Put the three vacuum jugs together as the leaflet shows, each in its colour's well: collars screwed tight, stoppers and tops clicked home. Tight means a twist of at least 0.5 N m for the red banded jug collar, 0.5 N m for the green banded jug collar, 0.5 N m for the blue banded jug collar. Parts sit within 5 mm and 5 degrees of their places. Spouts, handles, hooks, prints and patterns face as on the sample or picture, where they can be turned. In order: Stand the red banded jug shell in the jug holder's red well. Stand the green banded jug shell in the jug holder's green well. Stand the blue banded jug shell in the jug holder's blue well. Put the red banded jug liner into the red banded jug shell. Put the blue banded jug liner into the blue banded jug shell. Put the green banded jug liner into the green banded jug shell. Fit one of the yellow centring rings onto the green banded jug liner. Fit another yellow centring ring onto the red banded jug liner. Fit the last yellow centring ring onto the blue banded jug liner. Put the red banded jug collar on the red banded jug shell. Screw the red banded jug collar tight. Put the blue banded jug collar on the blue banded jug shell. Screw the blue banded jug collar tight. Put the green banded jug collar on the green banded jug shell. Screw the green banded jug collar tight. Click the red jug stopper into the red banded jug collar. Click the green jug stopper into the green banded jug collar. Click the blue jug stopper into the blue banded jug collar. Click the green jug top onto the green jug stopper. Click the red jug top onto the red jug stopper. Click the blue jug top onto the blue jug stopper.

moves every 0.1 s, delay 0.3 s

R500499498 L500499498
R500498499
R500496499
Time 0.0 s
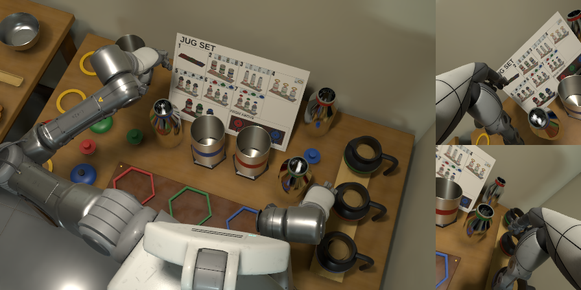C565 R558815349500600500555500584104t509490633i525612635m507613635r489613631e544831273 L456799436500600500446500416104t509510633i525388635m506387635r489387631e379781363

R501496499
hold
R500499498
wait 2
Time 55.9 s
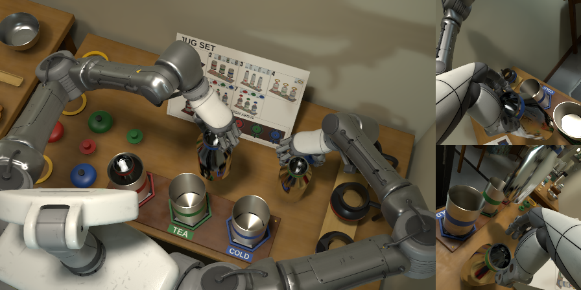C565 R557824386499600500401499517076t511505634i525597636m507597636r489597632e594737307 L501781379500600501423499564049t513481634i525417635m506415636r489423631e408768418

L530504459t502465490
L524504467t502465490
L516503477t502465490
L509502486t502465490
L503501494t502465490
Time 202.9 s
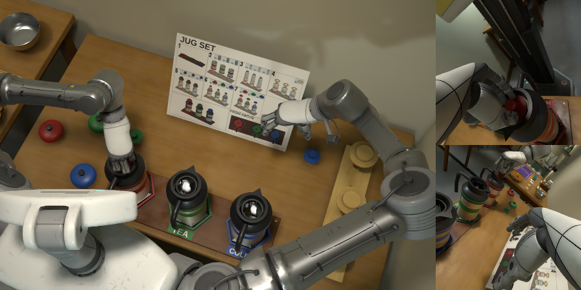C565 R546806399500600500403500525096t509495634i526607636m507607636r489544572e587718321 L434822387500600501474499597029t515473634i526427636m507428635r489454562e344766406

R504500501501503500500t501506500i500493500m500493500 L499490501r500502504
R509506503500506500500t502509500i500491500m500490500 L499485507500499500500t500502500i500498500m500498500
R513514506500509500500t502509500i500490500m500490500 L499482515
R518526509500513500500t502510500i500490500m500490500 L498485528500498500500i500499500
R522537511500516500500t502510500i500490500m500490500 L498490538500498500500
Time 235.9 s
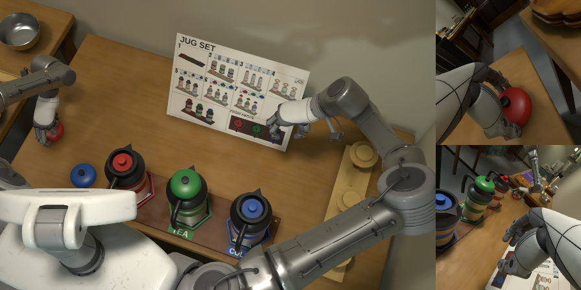C565 R547807399500600500402500518035t514525634i526576635m507576635r489544571e587719323 L361876438499600499517501598073t511493634i526405635m507404635r489456564e341778397

L529455478500491500500t503455491r500499498e483474499
L534455474499489500500t503455491
L538456472499488500500t503455491r500499499
L540457471499488499500t503455491
L540457470499488499500t503455491r500499500
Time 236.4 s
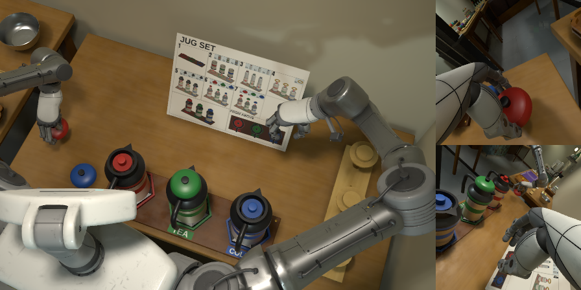C565 R547806399500600500402500518035t514525634i526576635m507576635r489544571e587719323 L373856429499600500504500600073t511493634i526405635m507404635r489454561e331765395

L541456469499487499500t503455491
L543455468499486499500t503455491
L543455468499487499500t503455491
L542457469499487499500t503455491e502486506
L541460469499487499500t503455491
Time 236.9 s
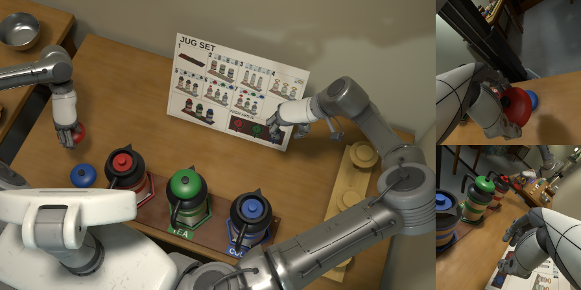C565 R547807399500600500402500518035t514525634i526576635m507576635r489544571e587719323 L394834414499600500481499598073t511493634i526405635m507404635r489453560e326756394

L542465469499487499500t503455491
L544473467499486499500t503455491
L545481467499486499500t503455491
L542490469499487499500t503455491
L536498473499489499500t503455491
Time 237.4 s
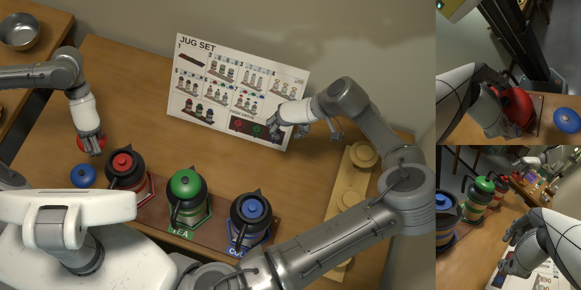C565 R547807399500600500402500518035t514525634i526576635m507576635r489544571e587719323 L417815398499600500459499591073t511493634i526405635m507404635r489453560e328752397

L526502480499492499500t503455491
L516502488500495499500t503455491
L507501494t503455491
L502500497500499499500t503455491
Lt503455491
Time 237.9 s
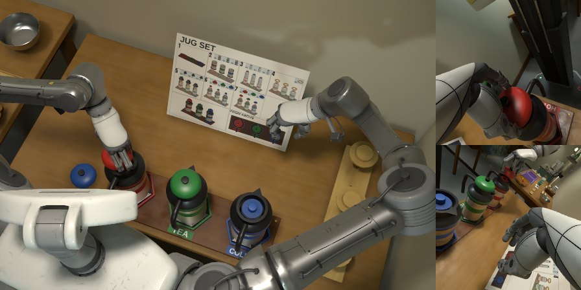C565 R547807399500600500402500518035t514525634i526576635m507576635r489544571e587719323 L433814387499600500444500583073t511493634i526405635m507404635r489453560e335759401

Lt503455491
Lt503455491
Lt503455491
L499500499t503455491
Lt503455491
L499500499t503455491
Lt503455491
Lt503455491
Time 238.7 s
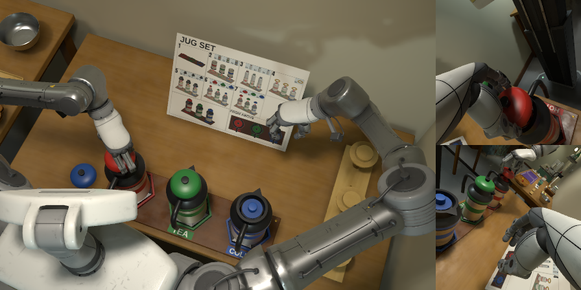C565 R547807399500600500402500518035t514525634i526576635m507576635r489544571e587719323 L433814386500600499443500582073t511493634i526405635m507404635r489453560e335760401

Lt503455491
L500500499t503455491
L501502499500500501500t503455491
L501506500t503455491
L501510500500500501500t503455491
L500511499t503455491
L500510498t503455491
L500508499t503456491
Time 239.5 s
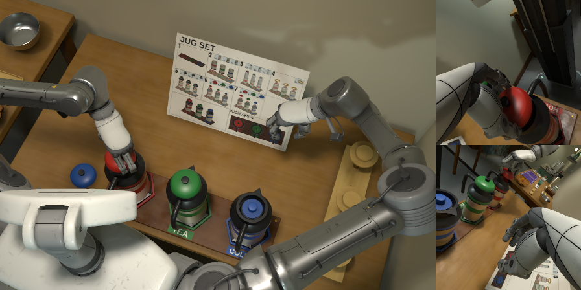C565 R547807399500600500402500518035t514525634i526576635m507576635r489544571e587719323 L433816387499600499443500582073t511493634i526405635m507404635r489453560e336762401

L500507499t503456491
L500507499t503455491
L500507499t503455491
L499510499t503455491i497523498
L499511499t504455491i498523498
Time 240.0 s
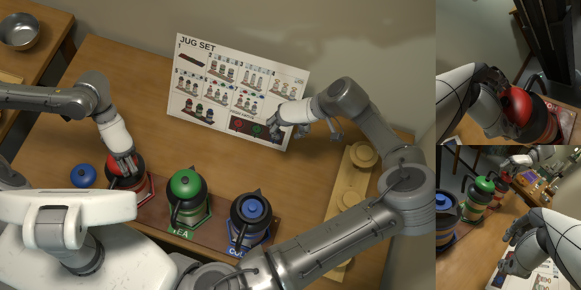C565 R547807399500600500402500518035t514525634i526576635m507576635r489544571e587719323 L434821387499600499443500582073t511493634i526405635m507404635r489453560e337764401

L499511499t504454490
Lt504454491
L499510500t504454491
Lt504454491
Lt504454491
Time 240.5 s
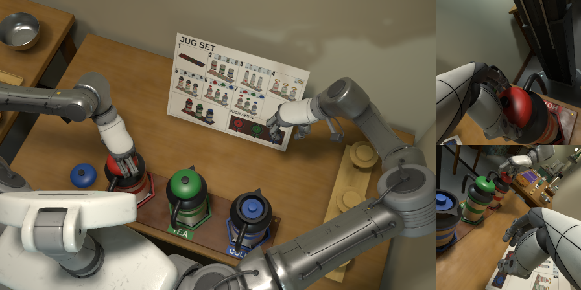C565 R547807399500600500402500518035t514525634i526576635m507576635r489544571e587719323 L434822387499600499443500582073t511494634i527406635m507405634r489453560e337765400

L499506500t501476498i499511500m500511499
L499500500t500499500i500500501m500501500
L499498500t500501500i500499500m500499500
L499498499
Lt500501500i499500500
Lm499500500
Lt499504500i500496500m500496500
